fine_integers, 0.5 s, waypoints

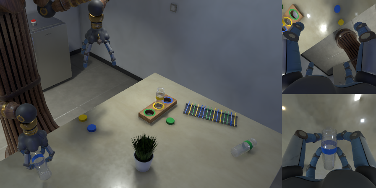R 753 -528 109, -1 0 -100, 93 36 -1, 65, tips 0 -41 177, 42 2 177, 5 43 178, -43 -4 177. L 695 24 400, 0 0 -100, 0 -100 0, 195, tips 0 110 179, 110 0 179, 0 -110 179, -110 0 179. Base. Camera 1560 -1033 1123, -39 72 -58, 86 51 6
75309,-52817,10918,-17729,-25869,73,6454,0,-4071,17721,4153,211,17697,538,4343,17765,-4324,-418,17747,69472,2415,39976,-31370,2,27,19540,0,10973,17884,10971,2,17885,-1,-10973,17884,-10982,2,17880,0,0,0

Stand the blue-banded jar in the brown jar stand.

75339,-52691,10986,-17667,-25999,-25,4862,100,-2476,17027,1956,-1476,16697,-1436,1838,16662,-1803,1472,16634,69499,2531,39967,-31403,5,27,19540,0,10973,17884,10971,2,17885,-1,-10973,17884,-10982,2,17880,4030,12085,-1168
